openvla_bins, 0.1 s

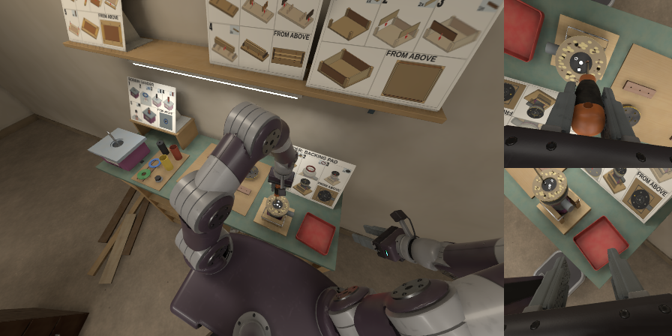R 383 228 581, -29 10 95, 87 -39 31, 50. L 116 94 746, 0 60 80, -95 -24 18, 33. Base. Camera 977, 0 -61 -79

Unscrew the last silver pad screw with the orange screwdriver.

128 128 128 128 128 128 136 128 128 128 128 102 94 1 128 128 128
